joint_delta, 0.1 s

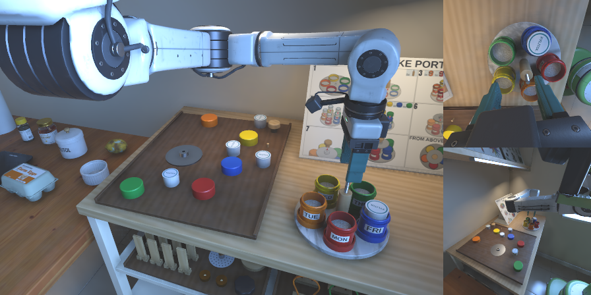R joints -2 74 87 101 -75 -95 -18, 618 -348 145, 0 0 -100, -98 -18 0, 56. Torso joints 506. Base. Camera 51 -287 531, 79 31 -54, 33 -94 -5

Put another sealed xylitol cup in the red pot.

R426508514521489507542500 B500500500
